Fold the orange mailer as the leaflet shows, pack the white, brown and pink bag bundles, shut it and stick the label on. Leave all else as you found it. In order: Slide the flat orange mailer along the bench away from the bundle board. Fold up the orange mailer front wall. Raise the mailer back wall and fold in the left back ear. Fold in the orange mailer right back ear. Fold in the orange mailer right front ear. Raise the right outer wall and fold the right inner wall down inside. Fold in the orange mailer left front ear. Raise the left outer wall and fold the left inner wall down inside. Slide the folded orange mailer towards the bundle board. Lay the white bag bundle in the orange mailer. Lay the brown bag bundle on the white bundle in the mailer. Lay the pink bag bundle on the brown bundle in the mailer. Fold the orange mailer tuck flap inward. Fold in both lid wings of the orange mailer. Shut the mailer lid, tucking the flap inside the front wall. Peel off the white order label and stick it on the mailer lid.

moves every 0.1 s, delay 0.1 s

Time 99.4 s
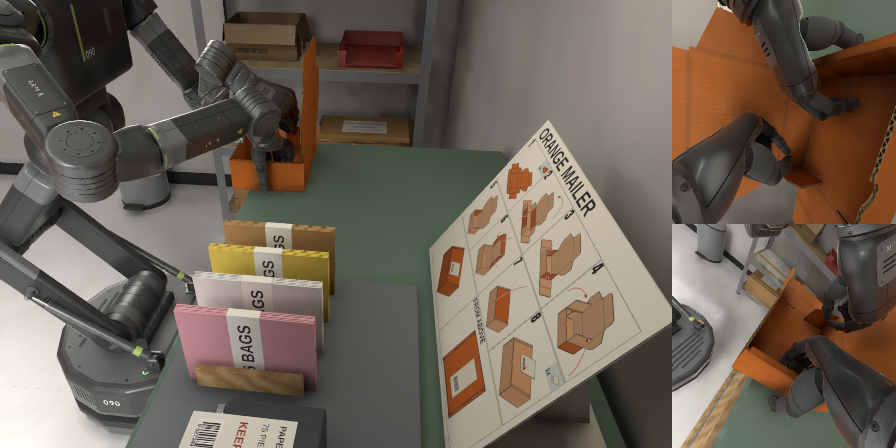C534 R463633487500600497512503599050t515514624i520577625m504580625r488581622l473583610e406585413 L472616519535583544417506555000t515464622i516444624m507456562r490457556l478459552e411618573

Ri501507501e501498499 L485475538479503506500t500510501i499489501m499500508r500503504l500501503e496501540
Ri501507500 L486480541476501507500t500505501i499494501m499500505r500502504l501502504e486505538
Ri501507500 L486487540475499508500t500509501i499491501m499500505r500501505l501501503
Ri501507500m500502501 L486494538475497508500t501505500i500496500m500500502
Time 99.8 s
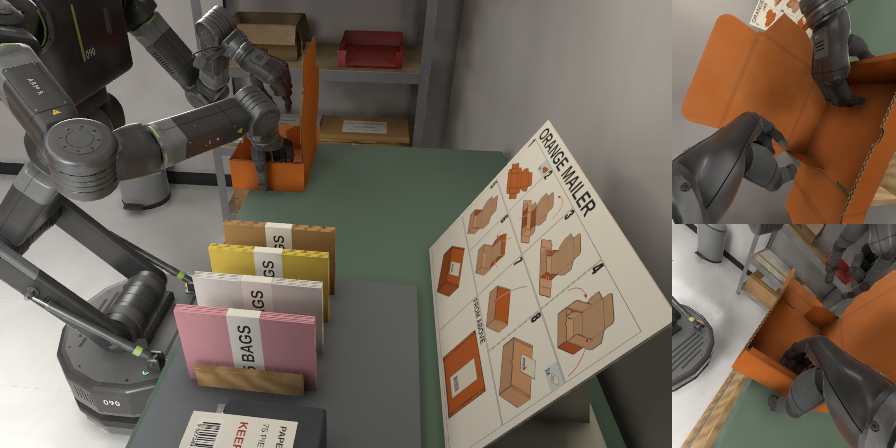C534 R463633487499600497512503599051t515514624i521579626m504580625r488581622l473583610e406584413 L466606532529595515418516554018t515476624i515429625m506457571r490460563l478460556e407619587

L486500536476495508500t500508500i500492500m500500502l500500502
L486504535477494509500t500503500i500497500
L487506535477494509500t500507500i500493500
Ri501504500m500502501 L487507535476494509500t500504500i500497500
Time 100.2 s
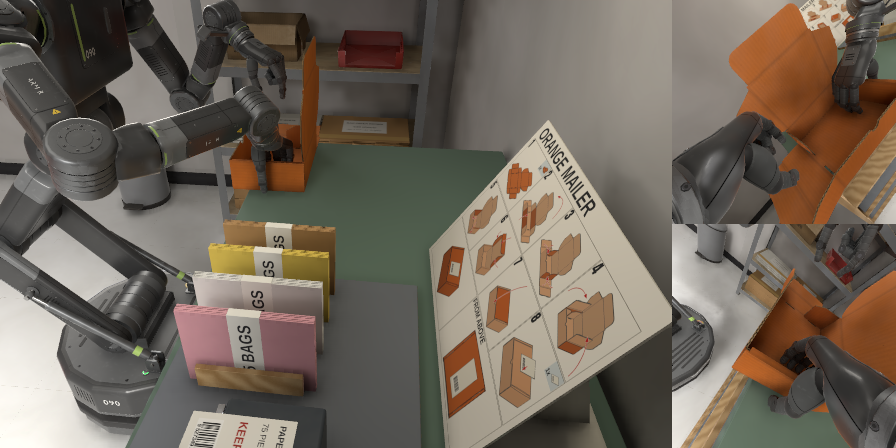C534 R463633487500600497512503599052t515514624i521582625m504580625r488581622l473583610e406584413 L459606547517597480412524541030t515484624i515422625m506457574r490460566l478461559e391625597

L486506534476494509500t500508500i500492500e457509501
L489505527481495507500t500512500i500489500
Ri500502501 L495502513t500512500i500489500
Rm500503501
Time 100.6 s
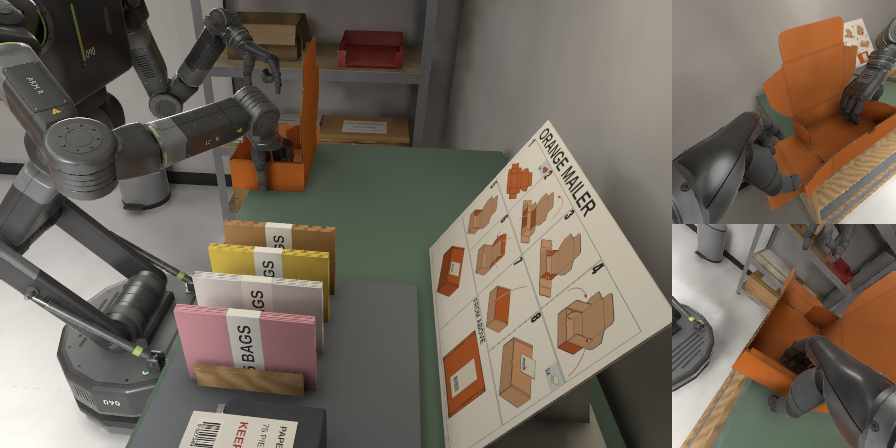C534 R462633487500600496512504599053t515514624i522583625m504580625r488581622l473583610e406584413 L453608560509586450406525525043t515493624i515412626m506457574r490460566l478461559e373629599

Ri500501500
Ri500501500 L501500500
Rm500503500
Ri499500500
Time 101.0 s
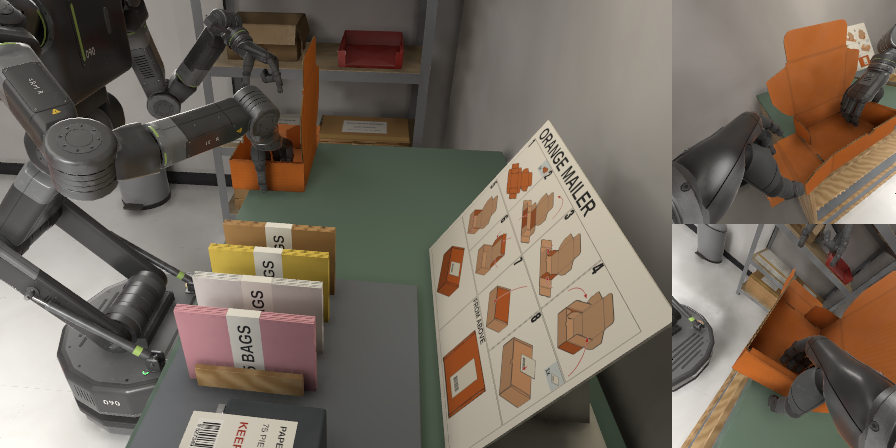C534 R462633487500600497512503599053t515514624i521582626m504580625r488581622l473583610e406584413 L453608560509586449406524525054t515501624i515406626m506457574r490460566l478461559e373629599

Ri500499500 L501500500
Ri500499500
Ri500499500
Ri500499500
Ri500498500
hold
Lt500501500i501498500m500500504r500500501
Ri500498500 Lt500505500i503494500m499497520r500502512l501502505
Ri500497500 Lt501508500i505491500m498475542r498488541l501499526
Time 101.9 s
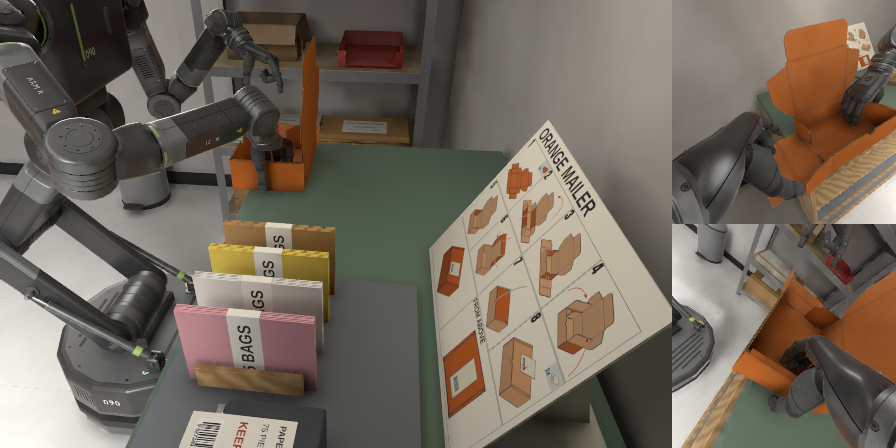C534 R462633487499600497512503599053t515514624i521582625m504581625r488581622l473583610e406584413 L453608560509586449406524525056t515502624i515405626m506457578r490460567l478461559e373629599

Lt501509499i505492499m498451543r496456553l497476546
Rm501502501 Li503495499m499443527r497433537l492441538
Lt500503499m500468509r500447512l493439514
Ri500496500 Lm500482500r502479499l496464497
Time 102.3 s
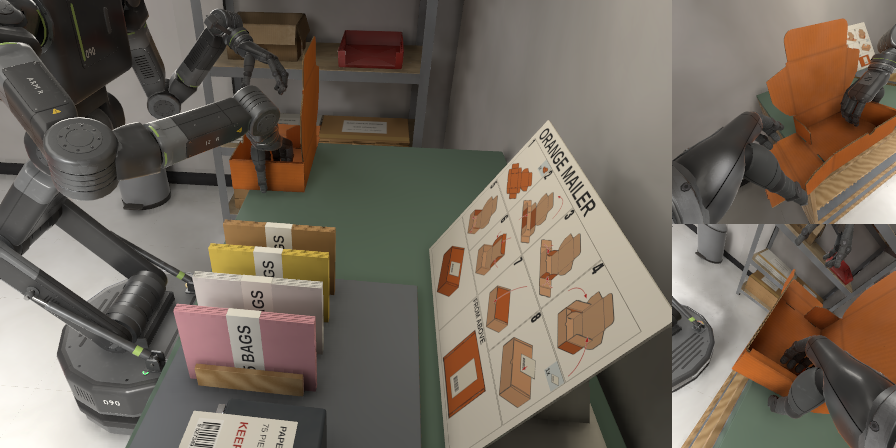C534 R462633487499600497512503599053t515514624i521582625m504580625r488581622l473583610e406584413 L453608560509586449406524525096t515511623i521396625m504404626r486408624l473421610e373629599

Lm500493499r501492499l500488495
Ll500495497
Ri500496501 Ll500496498
hold
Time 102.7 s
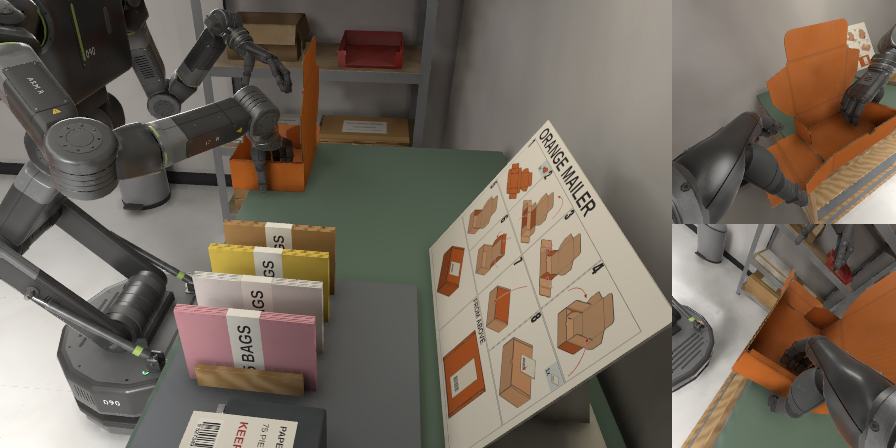C534 R462633487500600497512503599052t515514624i521581625m504580625r488581622l473583610e406584413 L453608560509586449406524525096t515512623i521395625m504394626r488393622l472400605e373629599

Rm500502501
R499506498i500496500
Rm499501501
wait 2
Ri500496499
hold
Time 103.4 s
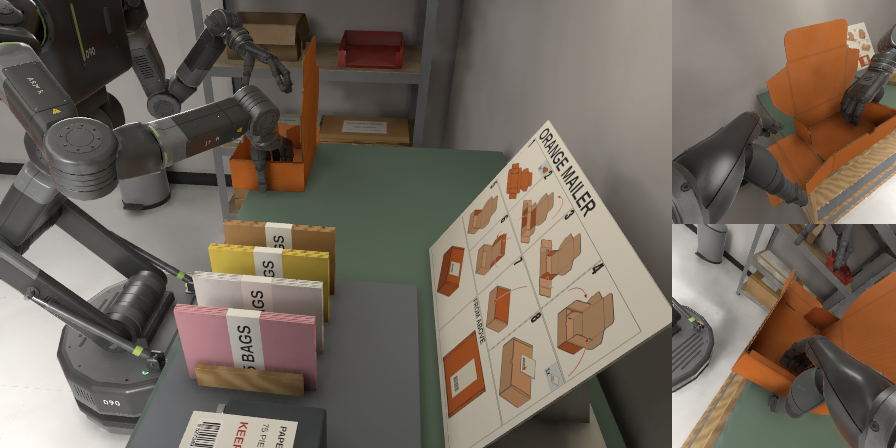C534 R462633488500600497512503599052t515514624i521580626m504581626r488581622l473583610e406584413 L453608560509586449406524525096t515512623i521395625m504394626r488393622l471396602e373629599

Ri501498499
Ri500502500m499501501
Ri500503501
hold
Ri500502500
hold
Ri500503500
Rm500500501
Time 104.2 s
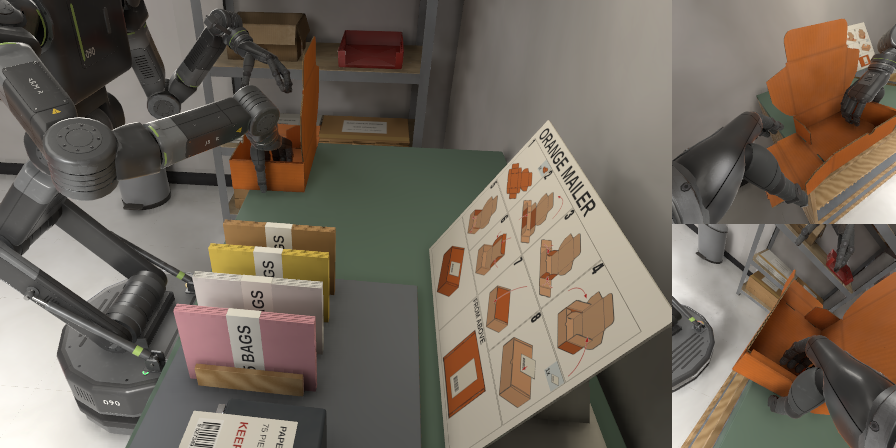C534 R462633487500600497511503599052t515514624i521580625m504581625r488581622l473583610e406584413 L453608560509586449406524525096t515512623i521395625m504394626r488393622l471396602e373629599

hold
hold
hold
hold
Ri500502500
Rm500499501
hold
hold
hold
hold
hold
hold
hold
Rm500499501
hold
hold
Rm500498500
hold
hold
Rm500498501
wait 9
Ri500501501
Rm500498501
hold
L500503500498500500500t500496501i500502501m500503500r500503500l501502501
Rm500498500 L497517503489498502500m500504500r500505500e471504493
L492532507481495503500t500494501i500503501m500502500r500502500e447502495
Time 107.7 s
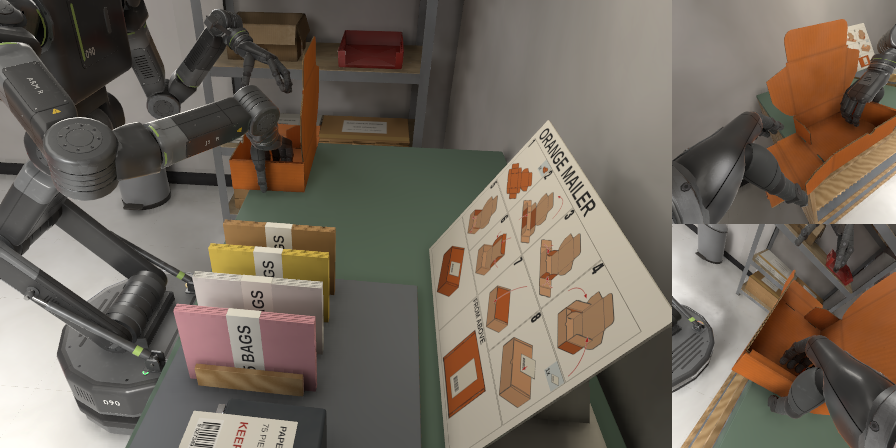C534 R462633488500600497511503599052t515514624i521580626m504581626r488581622l473583610e406584413 L453609560509585448406525525096t515511623i521396625m504394625r488394622l472397603e372629598

Ri500501500 L484535510480493500500i500504500m500505500r500504500l500502501e433496501
L477531511482492498500t500493502i500503501m500501500r500506500l500503501e431489504
L470526509485491497500t500481502i500508502m500505500r500506500l499503501e430483500
Ri500501500 L466522503488489497500t500496500i500503500r500502500l499503501e431477494
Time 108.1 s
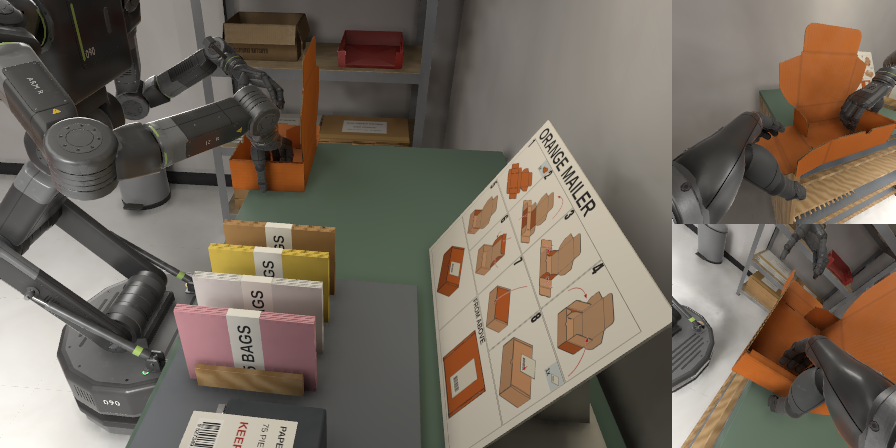C534 R462633488500600497511503599052t515514624i521580626m504580626r488581622l473583610e406584413 L446622563514568428405529509090t515505625i521400626m504399625r488400622l473402606e346627598

Ri500501499m500498500 L466518494490486497500i500501499m500505500r500504500l499500500e433473485
L469514486490483497500t499505498i500498498m500505500l500499500e440470477
L478509479492481499500i500501499m500505500r500504500e454474472
L488505474495481501500i500504500e468481466
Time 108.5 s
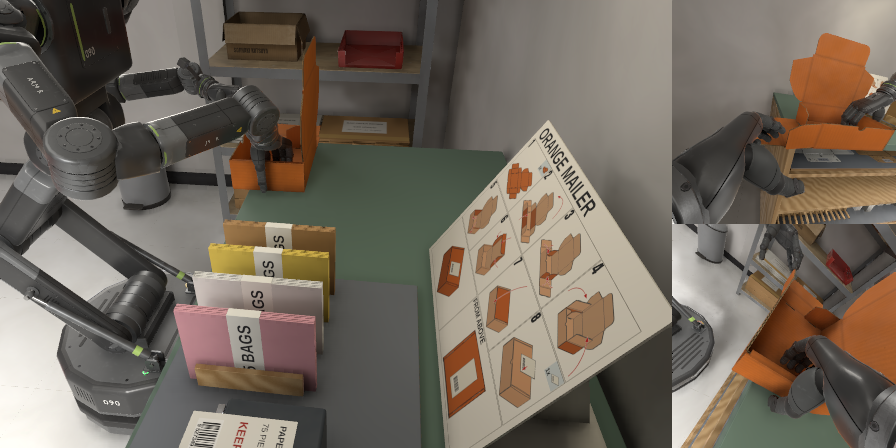C534 R462633488500600497511503599052t515514624i521580625m504580625r488581622l473583610e406584413 L432629561532554422407533484080t515499625i521404626m504405625r488405622l473407608e318616592

L499502474497483501500t500492501m500502500e482490455
Ri500500501 L505499477498485502500t501500500m500501500e492494446
L505498485499491502500t500501500m500500499e498497463
L503499495m500499500e500499488
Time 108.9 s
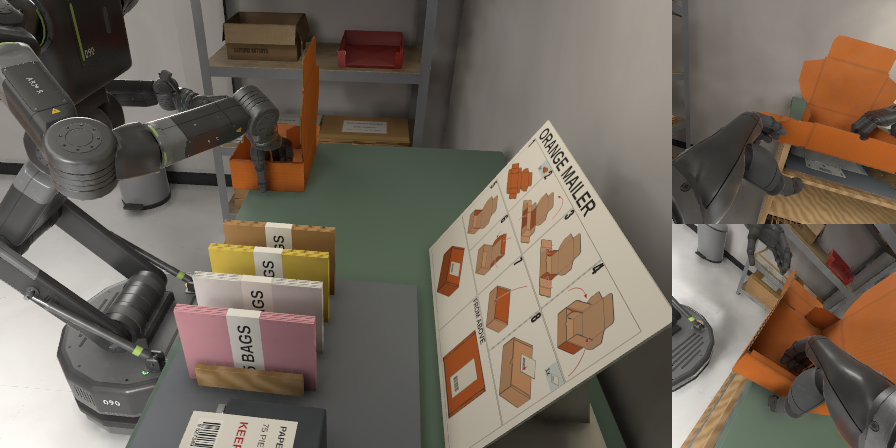C534 R462633488500600497511503599052t515514624i521581625m504580625r488581622l473583610e406584413 L431631551551550431414530458072t515495625i521407626m504408625r488407622l473406607e308610573

Rm501498500 Lt500502500m500499500e500500499
Ri500498500
L503500501500501500500t500499500i500501500m500501500r500501500l500501500
R500508498498500500500m500501500 L512499501502504501500t500495500e514513505
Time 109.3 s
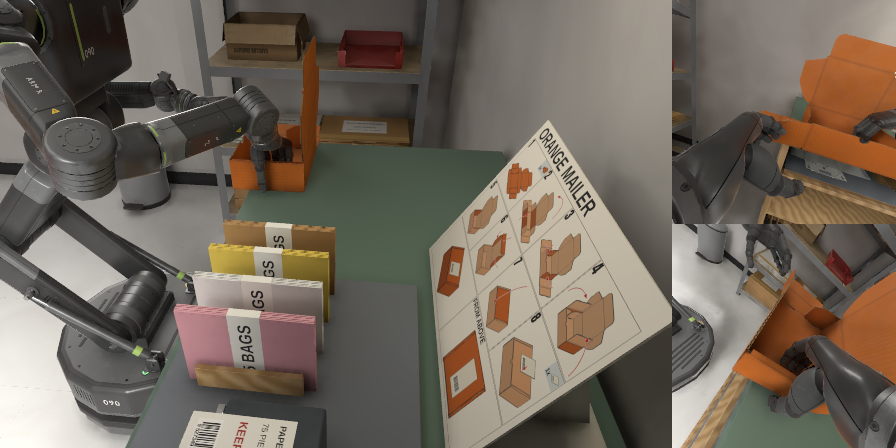C534 R462633487500600497512503599052t515514624i521581626m505579625r488581622l473583610e406584413 L431630550553551432415529456076t515499624i521408626m504407625r488407622l473406607e308610569

R500509498 L523498502504508503500t500499500m500502500l500502501e528525510
R500510498i501498500 L528497499507509505500t500497500i500501500r500503500e537528507
L529496495510508507500t500489500i500506500m500504500r500505500l500504501e542527504
Rm499502501 L527496491511508507500t501476498i500512500m500507499l500503501e544525507
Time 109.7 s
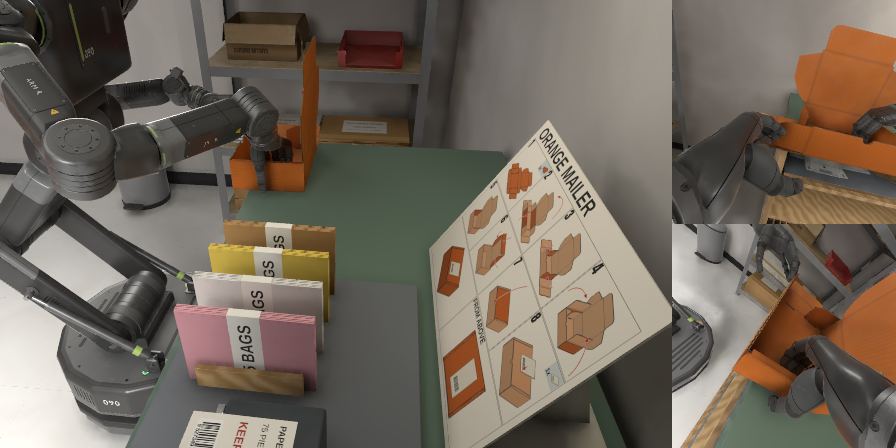C534 R462634487500600497512503599051t515514624i521581625m505579625r488581622l473583610e406584413 L438630550544556430410528466072t515496625i521409626m504409625r488408622l473408608e319619572

L525495487511509507500t502473496i500514499m500509499r499505500l500504501e546523513
Ri500498501m499503501 L521495484512508506500t502475495i500516498m500512499e544518514
L517495483512507504500t499513501i501498500m500503501r500505500l499502500e539513513
Rm499504501 L511496483511507502500t498520503i501493501e532508516
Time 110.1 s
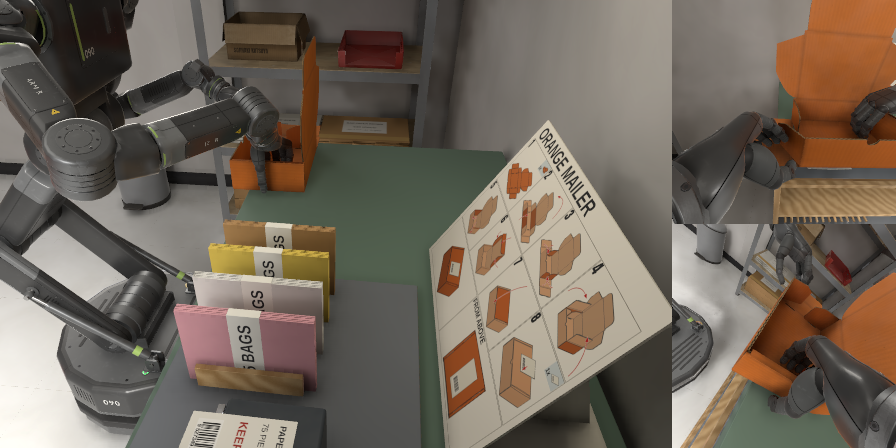C534 R462634488500600498512502599051t515514624i521580625m504578625r488581622l473583610e406584413 L448629545530572437404523482030t517467621i520426625m504419624r487415622l473413609e338628577

L507497484510508501500t499516503i501493501m500501501r500506500l500505500e527505520
L505498487509509500500i501497500m500502500r500504500l500503500e525502526
Rm500503501 L504499488508510498500t500497500i500502500m500502500r500502500e525500532
L502500489507512497500i500501500r500503500l500505500e524498534
